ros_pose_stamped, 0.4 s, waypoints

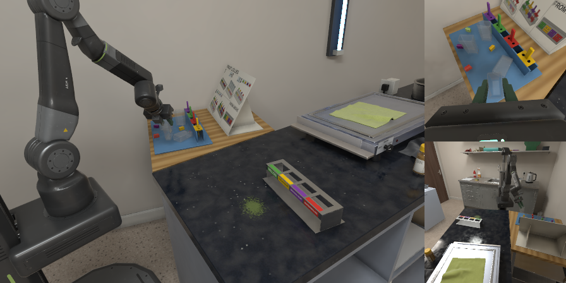R 522 117 931, 51 39 -77, 62 -78 1, 31. Base. Camera 4 -862 1366, 55 70 -45, 76 -64 -8
pose: {position: {x: 0.5220, y: 0.1165, z: 0.9311}, orientation: {x: -0.887, y: -0.312, z: -0.324, w: 0.106}}
gripper: {position: 0.0311}
base: {forward: 0.0000, left: 0.0000, turn_left: 0.000}

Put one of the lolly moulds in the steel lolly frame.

pose: {position: {x: 0.5464, y: 0.0342, z: 0.9463}, orientation: {x: -0.905, y: -0.125, z: -0.406, w: 0.022}}
gripper: {position: 0.0211}
